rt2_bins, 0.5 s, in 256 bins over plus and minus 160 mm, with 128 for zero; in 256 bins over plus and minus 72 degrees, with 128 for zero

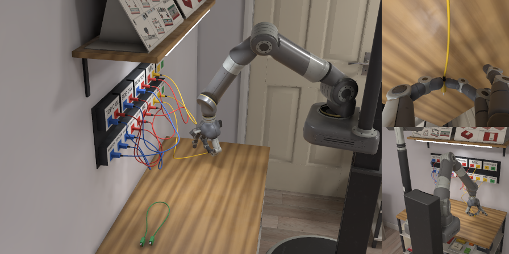R 582 55 839, -1 -12 -99, 77 -63 7, 3, tips 0 -17 156, 30 94 176, 0 9 159, -30 106 172. Base. Camera -7 1846 1852, 32 -85 -42, -93 -36 1

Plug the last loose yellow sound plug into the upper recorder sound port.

0 79 106 187 132 131 136 255 128 128 128 128 128 128 128 128 128 128 128 128 128 128 128
